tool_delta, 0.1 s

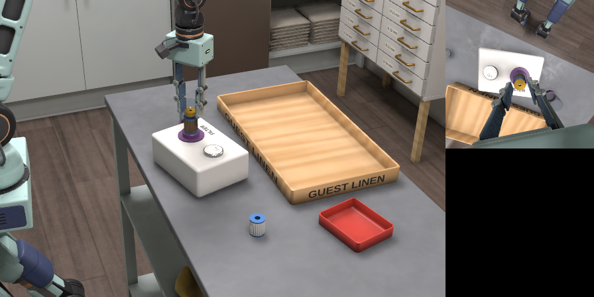R -75 806 1494, -1 100 -1, -86 0 51, 38. Base. Camera 974, 0 53 85, 100 0 0

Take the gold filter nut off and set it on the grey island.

R501501500500500555500
